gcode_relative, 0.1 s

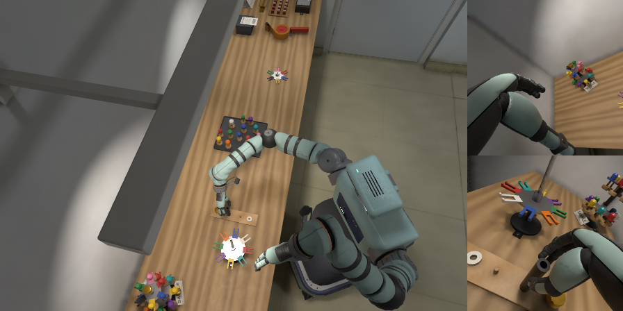R 547 -268 87, -25 19 -95, 62 79 0, 32, tips 13 17 104, 18 62 106, 3 62 105. L 486 111 641, 0 0 -100, -100 0 0, 81, tips 13 10 103, 18 -89 104, 3 -90 105. Base. Camera 595 250 1498, -10 -49 -87, -95 30 -6

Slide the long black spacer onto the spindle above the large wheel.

T1 G91 G1 X0.1 Y-0.1 Z-0.5 A0.0 B0.0 C0.0 S29.8
T1 M100 (thumb) -0.1 2.7 0.0
T1 M100 (index) -0.8 -2.9 0.5
T1 M100 (middle) 0.0 -2.4 -0.1
